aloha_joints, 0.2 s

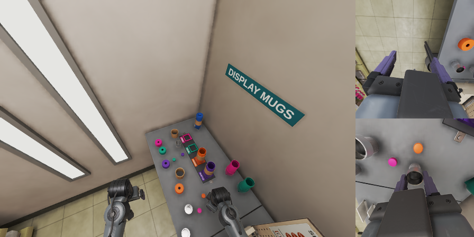R joints -18 0 0 101 3 -83 -38, 320 -247 893, 0 0 -100, 58 -81 0, 44. L joints 2 1 -13 101 5 -102 9, 432 167 1009, 0 0 -100, 0 -100 0, 94. Torso joints 667. Base. Head -15 48. Camera 236 -20 1798, 64 -17 -75, -25 -97 0
[0.030, 0.011, -0.228, 1.757, 0.081, -1.785, 0.149, 1.00, -0.314, -0.002, -0.007, 1.761, 0.048, -1.446, -0.662, 0.47, 0.667, 0.000, 0.000, 0.000, -0.257, 0.841]

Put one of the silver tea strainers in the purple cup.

[0.032, 0.010, -0.228, 1.756, 0.081, -1.785, 0.149, 1.00, -0.291, 0.000, 0.004, 1.816, 0.042, -1.522, -0.666, 0.43, 0.667, 0.000, 0.000, 0.000, -0.257, 0.841]
